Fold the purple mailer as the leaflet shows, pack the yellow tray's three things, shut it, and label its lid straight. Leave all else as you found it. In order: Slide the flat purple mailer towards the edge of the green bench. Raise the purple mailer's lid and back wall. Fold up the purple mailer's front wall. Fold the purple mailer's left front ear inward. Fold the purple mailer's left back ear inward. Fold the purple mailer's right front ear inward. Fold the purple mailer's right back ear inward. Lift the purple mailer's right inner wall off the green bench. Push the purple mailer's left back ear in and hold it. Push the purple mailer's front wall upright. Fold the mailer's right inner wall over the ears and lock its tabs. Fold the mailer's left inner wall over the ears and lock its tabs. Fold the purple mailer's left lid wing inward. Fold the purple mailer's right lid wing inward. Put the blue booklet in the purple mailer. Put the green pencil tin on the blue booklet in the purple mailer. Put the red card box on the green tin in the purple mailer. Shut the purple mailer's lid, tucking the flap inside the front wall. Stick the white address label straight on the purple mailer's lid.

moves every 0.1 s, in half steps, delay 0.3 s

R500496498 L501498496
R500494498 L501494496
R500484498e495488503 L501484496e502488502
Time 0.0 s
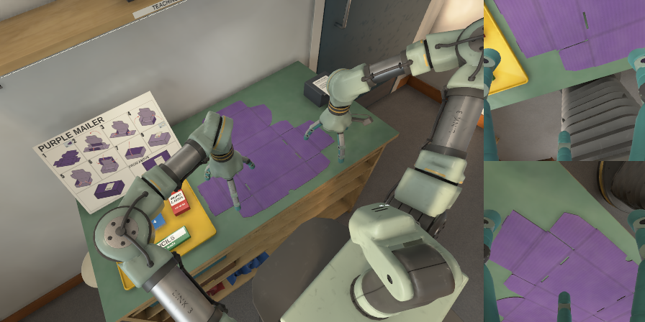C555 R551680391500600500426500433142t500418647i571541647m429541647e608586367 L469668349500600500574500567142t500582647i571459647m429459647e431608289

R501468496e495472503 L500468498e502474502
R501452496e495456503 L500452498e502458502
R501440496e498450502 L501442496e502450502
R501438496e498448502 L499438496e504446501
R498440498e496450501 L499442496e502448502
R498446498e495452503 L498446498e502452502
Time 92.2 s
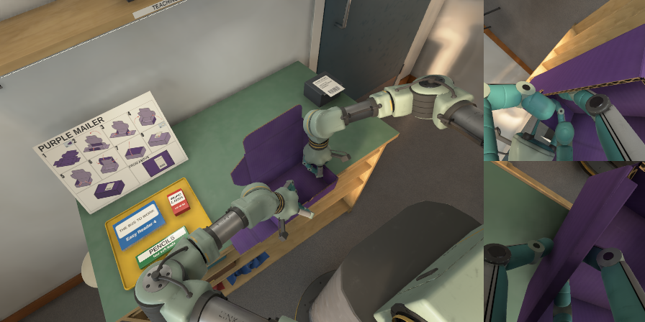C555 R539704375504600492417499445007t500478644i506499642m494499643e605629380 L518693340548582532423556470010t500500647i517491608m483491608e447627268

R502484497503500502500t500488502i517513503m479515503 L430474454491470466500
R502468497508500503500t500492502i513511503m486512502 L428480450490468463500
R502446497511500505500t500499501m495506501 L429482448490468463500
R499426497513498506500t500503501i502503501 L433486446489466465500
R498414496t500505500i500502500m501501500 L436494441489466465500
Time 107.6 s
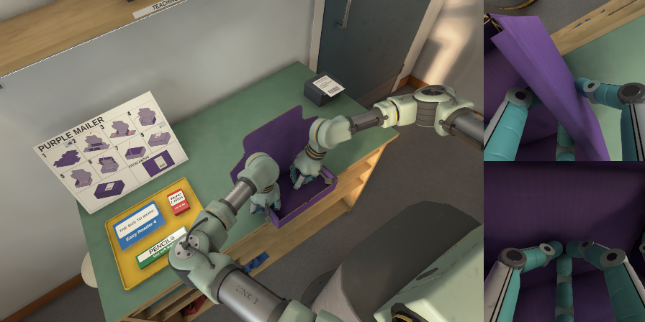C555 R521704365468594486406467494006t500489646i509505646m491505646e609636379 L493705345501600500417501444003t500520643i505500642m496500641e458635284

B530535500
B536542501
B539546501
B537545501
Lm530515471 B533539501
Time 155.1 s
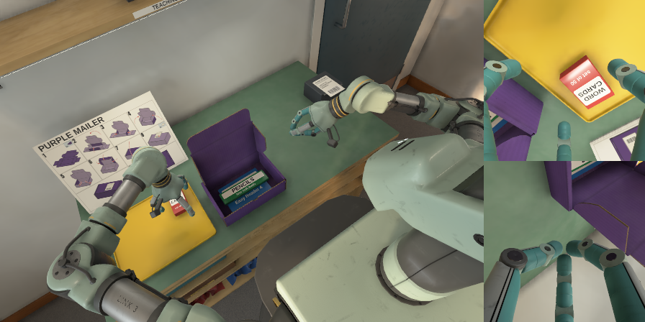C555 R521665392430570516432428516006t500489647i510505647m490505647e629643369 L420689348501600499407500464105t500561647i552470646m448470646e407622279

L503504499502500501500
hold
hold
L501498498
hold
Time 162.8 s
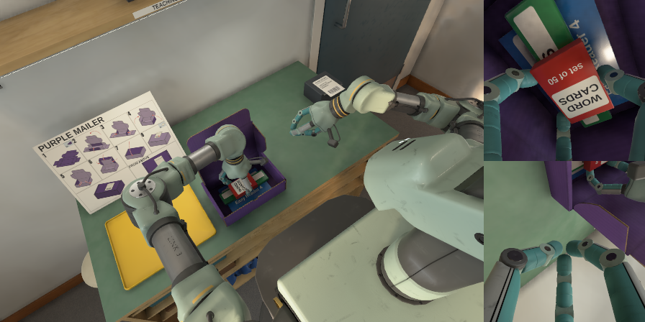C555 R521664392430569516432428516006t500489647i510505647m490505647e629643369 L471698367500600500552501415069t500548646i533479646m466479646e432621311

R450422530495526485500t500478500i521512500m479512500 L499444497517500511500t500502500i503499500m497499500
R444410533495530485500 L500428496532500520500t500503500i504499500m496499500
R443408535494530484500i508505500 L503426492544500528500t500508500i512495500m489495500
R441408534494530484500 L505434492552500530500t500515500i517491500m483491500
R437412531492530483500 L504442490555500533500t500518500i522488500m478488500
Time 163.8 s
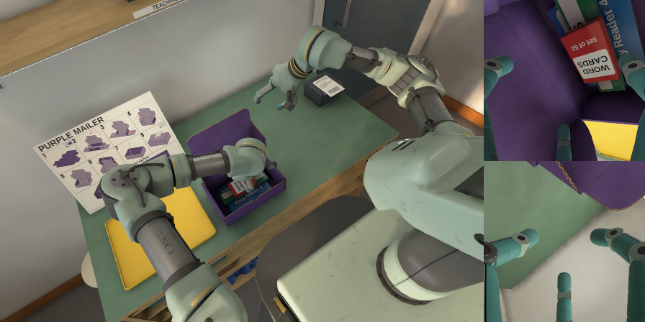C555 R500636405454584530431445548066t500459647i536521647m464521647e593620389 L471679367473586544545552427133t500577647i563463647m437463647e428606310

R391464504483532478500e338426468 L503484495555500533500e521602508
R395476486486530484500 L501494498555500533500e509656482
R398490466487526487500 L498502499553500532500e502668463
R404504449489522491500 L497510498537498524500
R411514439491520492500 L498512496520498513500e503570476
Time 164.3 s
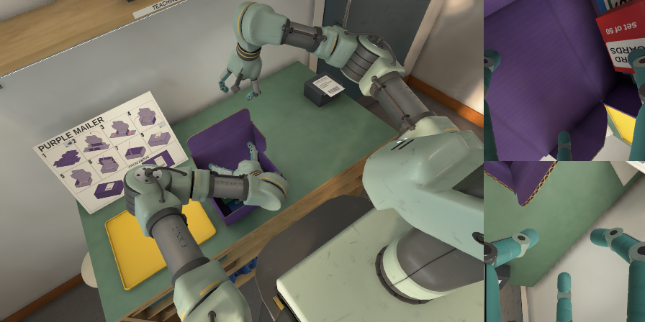C555 R478628409476593526438464570066t500459647i536521647m464521647e560601388 L472674367455551573526586456142t500582647i571459646m429459646e434613314

R430532432493516496500 L499514497e501532487
R452546427497510498500 L499514497e499518490
R497540411 L501510498
R540522393
R568518385497500501500 Lt500502499
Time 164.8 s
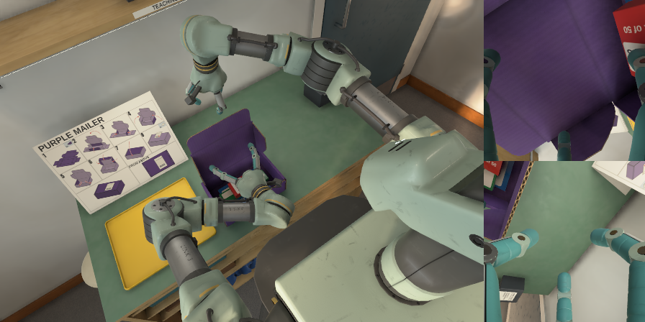C555 R458631397486597522448474582066t500459647i536521647m464521647e534594377 L471676368450529581515596476142t500582647i571459646m429459646e435639308

R573526388494500498500t500499500
R556536415492500495500e528510515
R538538444490500494500 Lt500504498
R522542465490500494500t500495500
R515544476488500493500t500492501 Lt500505498
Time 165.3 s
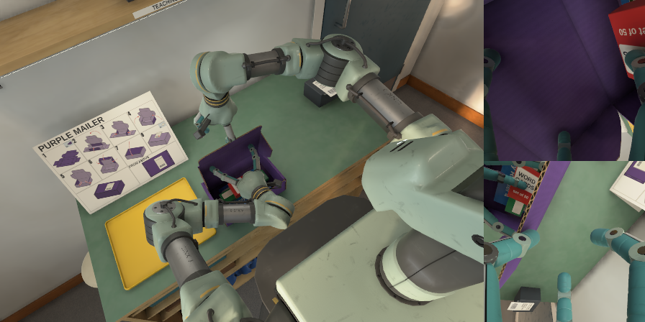C555 R465637376486597522449474582065t500460647i536521647m464521647e540594380 L471676368450529581515596476142t500579648i571459646m429459646e435640307

R510546485488500493500t500490501 Lm501499500
R504548493486498491500t500488502 Lt500506498
R500548500483498489500t500487502
R498546503483500489500t500488502 Lt500507498i499498500
R498532503488500493500t500490502
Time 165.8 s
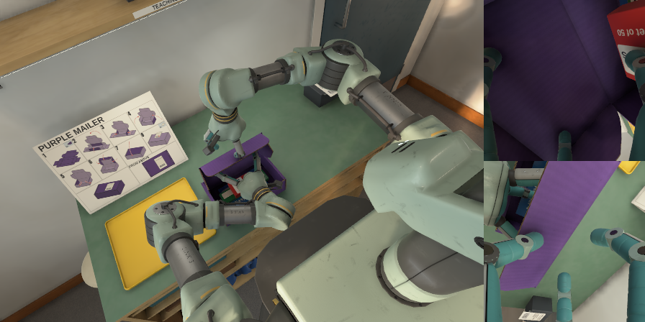C555 R471647367491599514448484584062t500465645i536521647m464521647e542598382 L471677367450528582515596476142t500579647i571460647m429460646e435641307

Lt500507497m501498500
Rt500498500i498498499m503498499
Rt500511498i488492497m513492497 Lt500508497i499497500
R500502500500500500500t500522495i476486492m524486492 Lt500508497m502498500
Rt500529492i469481486m531481486
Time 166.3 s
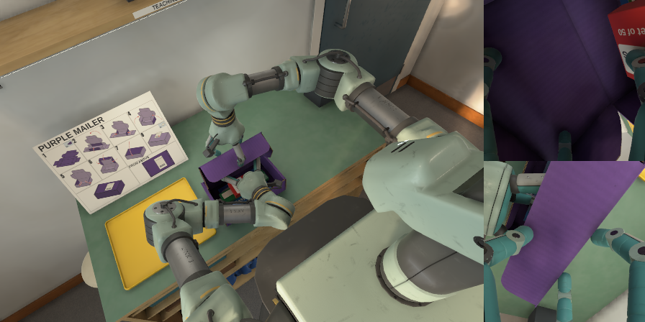C555 R471654368497600504448495585071t500453647i536521647m464521647e540604381 L471676367450529582515596476142t500580647i571460647m429460646e435640307

Rt500520495i481486492m519486492
Rt500504500i498494499m502494499 Lt500509496i499496500m502497501
Rt500494503i507499503m493499503 Lt500510496
R501498498500500500500t500490504i511501504m489501504
Lt500511495i499495499
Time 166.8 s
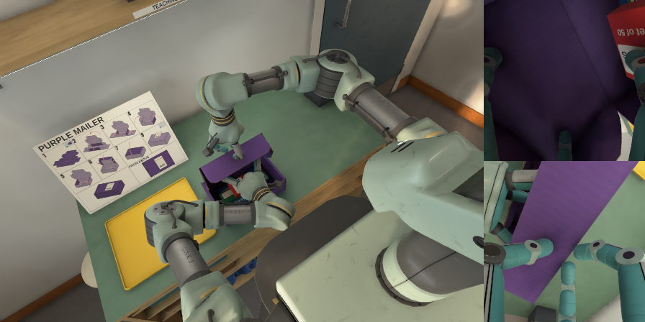C555 R471654368497600505448495585023t500478641i513513640m487513640e540603381 L471676367450528582515596476142t500579648i571461647m429460646e435641307

Lt500511495
Rm497498500 Lt500511495m502496500
Ri501498500 Li499495499
Ri501498500 L500500500498500499500t500500498i495500499m505500499
Rt500492502i505500501m495500501 L505500496493500496500t500490500i490505500m511505500
Rt500487503i511504502m489504502 L511502493488500493500t500488500i489506500m511505500e497502498
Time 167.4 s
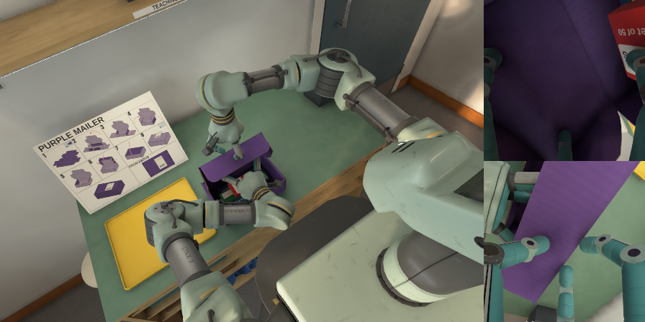C555 R471653368497600505448495585038t500473643i522515644m478516644e540603381 L471676367450528582515596476142t500580647i571460647m429460647e435641307

Rt500485503i514507503m486507503 L516500489485500490500t500488501i489507501m510506500e499508494
Rt500487503i511507502m489506502 L517500487483500489500t500493500i489506500m510505500e499510494
Rt500490501 L517498487485500490500t500495500i489506500m510505500e500498500
Rt500493501i503502500 L519500486485500490500t500496500i490505500m510506500e502488508
Rt500496500 L519500486485500490500t500495500i490506500m510506500e504486509
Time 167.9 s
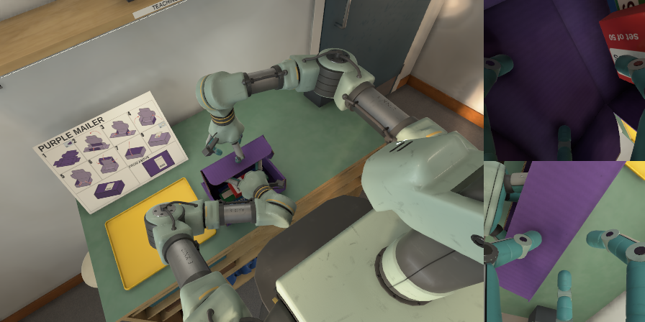C555 R471654368497600504448495585062t500461646i534519647m466520646e540603381 L473677366451536579519593470119t500567647i559466647m441466647e435642306

L521496478481502488500t500493500i490506500m510506500
L534484443471508475500t500491500i490506500m510506500e484488492
Rt500499500 L541476412461512461500t500491500i495503500m510506500e469478485
Rt500501500 L527484406451506450500t500491500i496503500m504502500e452466474
L502500418445494449500t500492500i496502500m504502500e441468463
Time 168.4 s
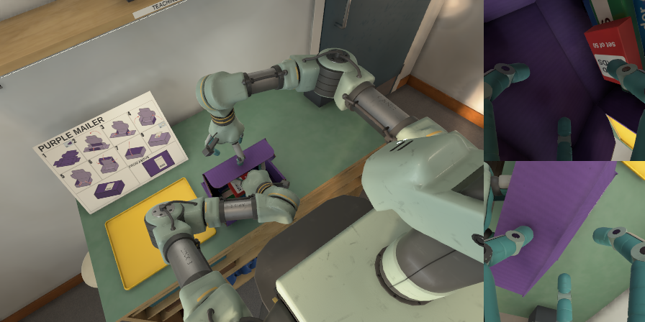C555 R471654368497600504448495585074t500453647i538522647m463522647e540603381 L477678363455550574526587458090t500558647i543475647m456475647e436642307

Rt500502500 L474514433438492451500t500490500e429482436
L458518440437500458500t500491499i487507497m514508497e426502415
Rt500502500 L444510443447526471500t500497500i499501500m501501500
L438502444459552486500t500491499i491505498m509505498
Rt500503500 L438494449472570496500t500500501i505497501m494497501
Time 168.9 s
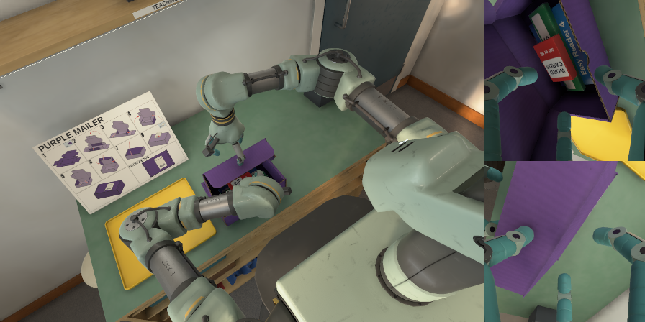C555 R471654368497600504448495585073t500454647i538522647m463522647e540603381 L479679344481586547552549430069t500544647i536479647m464479647e426637301

Rt500503500 L440490453480578502500t500501500e457508414
Rt500503500 L443488455483582504500e465506424
L440490457485582505500e471504430
L427492466487582506500e476496437
R501504503 L410494481487580506500e479496444
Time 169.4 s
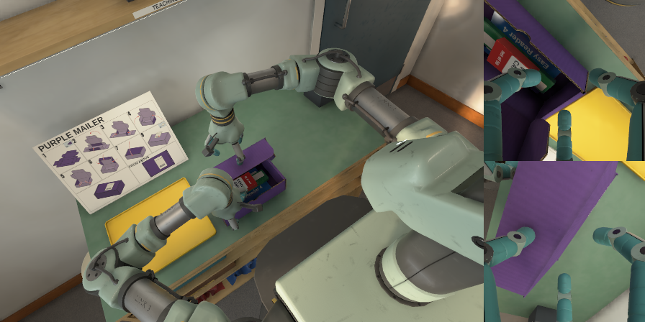C555 R471654368498600504448495585072t500455647i538522647m463522647e540603381 L468680333502597525524524406061t500540647i533481646m467481646e412638279

R503518499497498498500t500502500 L384498507490570505500e486500458
R503532499493498496500 L364502532491558504500e495506478
R502538501493500496500 L352508551493546503500
R501536503497500498500 L358514564496536500500
R507538493498500499500 L384528590499514490500
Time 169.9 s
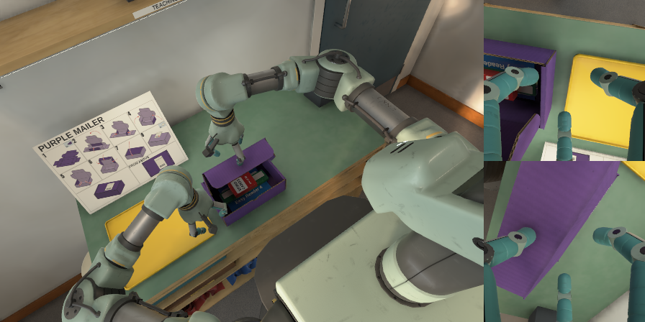C555 R471655367498600503447497585072t500456646i538522647m463522647e540604381 L446679328509599510461513409066t500541646i535480646m464480647e406638265

R513542482502500501500 L418542614502492482500e548534592
R518540478505500503500 L450552627503472476500
R518536478509500508500 L474556628504464474500
R518532478514500511500t500503501 L509558620502464478500
R518532476519500512500 L550558612504472483500
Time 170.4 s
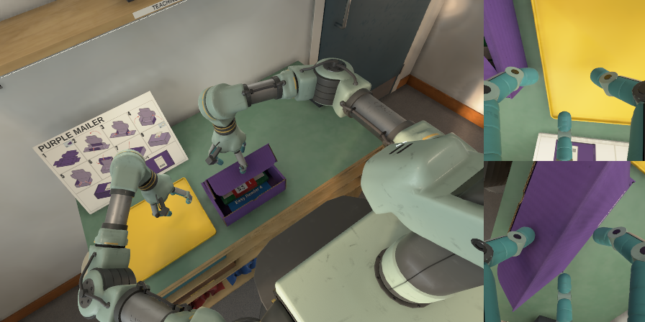C555 R472663365501600500447501585072t500455646i538522647m463522647e540609381 L420684346519598506450515415066t500541646i535480646m464480647e409641271

R515526481515500510500 L579550581502482489500
R509514489t500503500 L584536544
L562522511
Rt500502499 L535508501
hold
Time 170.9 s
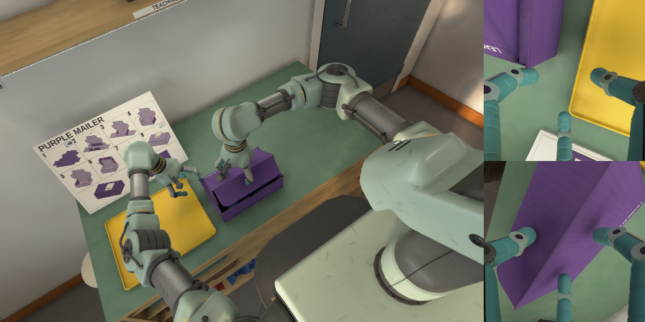C555 R475670360494599509448489584072t500456647i538522647m463522647e543614382 L426697369533594512472522407066t500541646i535480646m464480647e424646293

Li505502501
hold
Li506503501
R500500504503500502500 L508500495i507503501
R499504509505500503500
R496508514507502504500 L508500495501502503500i508504500
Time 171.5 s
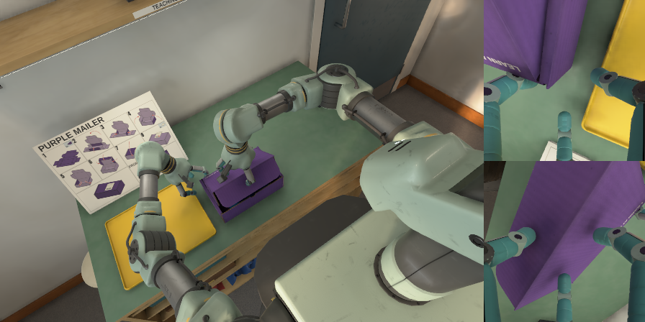C555 R475670360494599509447489584072t500456647i538522647m463522647e543614382 L431699370533594513473522406065t500541646i532477646m464480647e426649293

R493514519507502504500e498526496 Li508505500
R495518516508502503500e496528495 Li509505500
R497524508511500505500t500505500 Li510505500
R502524501514500509500t500507500 Li510506500
R505526496519500512500 Li510506500
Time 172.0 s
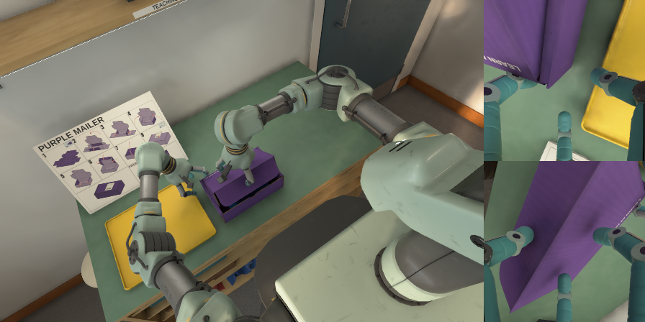C555 R475672361492599512448486584073t500453647i538522647m463522647e544616382 L431699370532594513473523406065t500541646i532477647m464480647e426649293

R505518496515500510500t500508500 Li511506500
Rt500508499 Li511506500
R500502504t500509499
hold
hold
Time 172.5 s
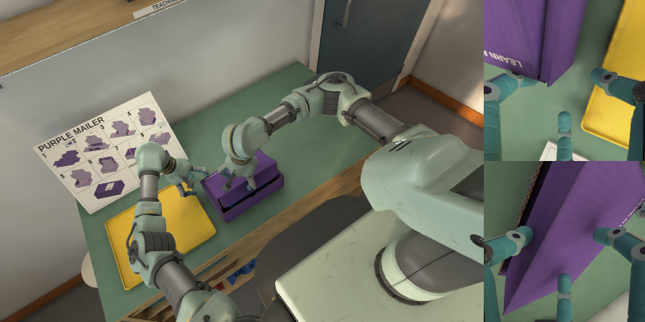C555 R475677360488597520449477583073t500453647i538522647m463522647e544620382 L431699370532594513474522406065t500541646i534479647m464480647e426649293

Rt500508499 Li511504500
Rt500508499
R500500504505500503500t500508499
R503508499510500506500
R509516494515498510500
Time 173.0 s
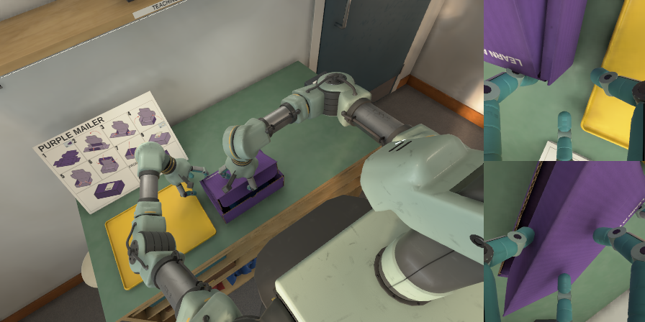C555 R475677360487597520449476582072t500455646i538522647m463522647e544621382 L431699370532594513474522406066t500541646i535480647m464480647e426649293

R511524490517498511500
R513524487514498509500m499500500
R518514478505500503500 Li507501500
R523504467495500497500t500505500m499498500 L507498500
R522508469490500494500i500498500 L504496500i505501500
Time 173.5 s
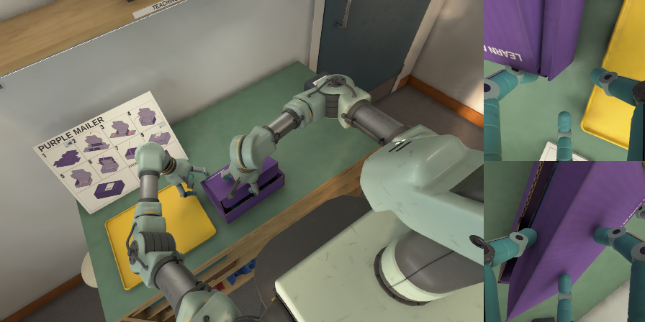C555 R477680359483595527449468580071t500458646i538522647m462523647e545623382 L431699370532594513473522406067t500541646i538482647m464480647e426649293

R514518478490500494500t500504500i500496500m499495500e504522498 L502496501i501499500
R509528489490500494500t500501500m500495500e508536495 L499496502i494497500
R506528494490500494500m500494500 L501496503i492496500
R505528496t500499500i500496499
R504524498t500496500i499497499
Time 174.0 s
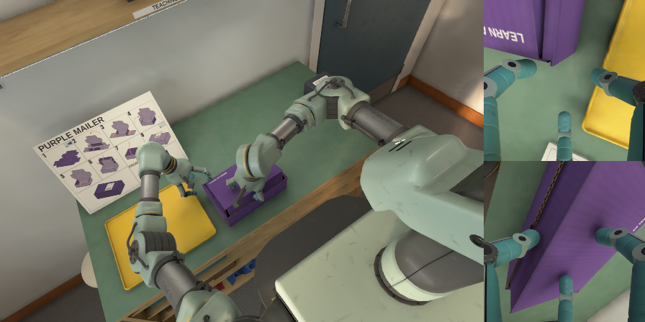C555 R480683353485596524448471580071t500461646i538524647m461524647e545624382 L431700370532594513472522407070t500541646i543483647m464480647e426649293

R504522498t500495500
R502516497m501497499
Ri500501500
Rm501498499
Rm501500500
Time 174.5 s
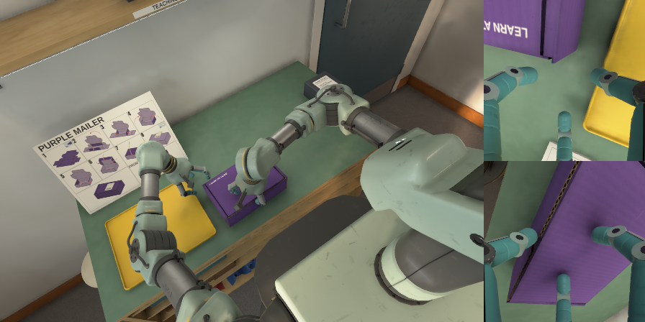C555 R481689352487597521447476581071t500457646i538520646m461521647e546629381 L431700371532594513472522407067t500541646i536479647m464480647e427649294

hold
Ri500501501m501501501
Ri501501501
Rm501502501
hold
Rm500502500 L504496498
hold
Rm499502500
Rm499501500
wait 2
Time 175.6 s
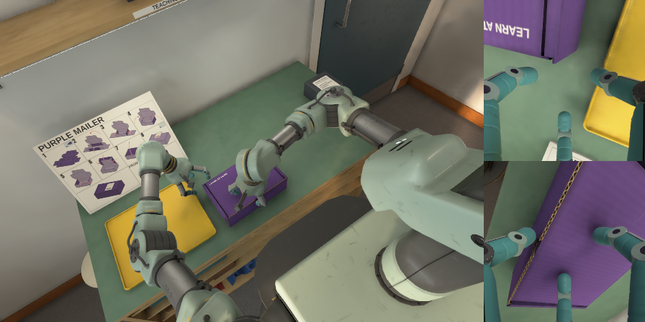C555 R481690352487597520447476581071t500456646i538522647m463521647e546630380 L431699371532594513472522407067t500541646i536479647m464480647e427649294

R502470501t500508500i493496500m507495500 Lt500492500i492504500m507504500
R504442509t500512500i489494500m510494500 Lt500488500i489506500m511506500
R524424537510502504500t500512500i489494500m510494500e527444524 Lt500488500i489506500m511506500
R553434566519504507500t500497500i489494500m511494500e564454533 Lt500488500i489506500m511506500
R582458595529506514500t500503499i495497498m505497498e602480536 L503490499t500488500i489506500m511506500
R597478609534508514500t500516495i483490492m517490492e622500532 L504482500t500488500i489506500m511506500
R605494614535508515500t500509500i497498500m504498500 L504474500t500488500i489507500m511506500
